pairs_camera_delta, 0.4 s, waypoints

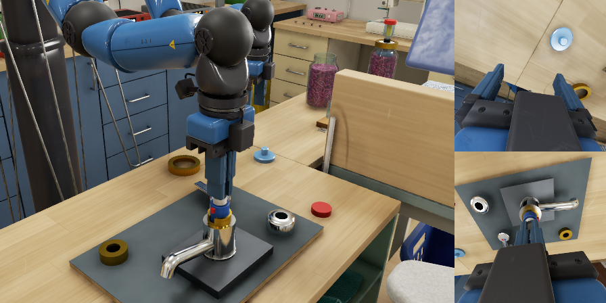R -11 54 676, -3 89 45, -64 33 -70, 8. L 62 -110 1110, -3 89 45, -38 40 -83, 94. Base. Camera 499, 3 -89 -45

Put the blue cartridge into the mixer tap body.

R: position x=+0 y=+15 z=+7 rotation rx=+0.1 ry=+0.0 rz=+0.0 grip=-7 | L: position x=+0 y=+0 z=+0 | base forward=+0 left=+0 turn_left=+0.0
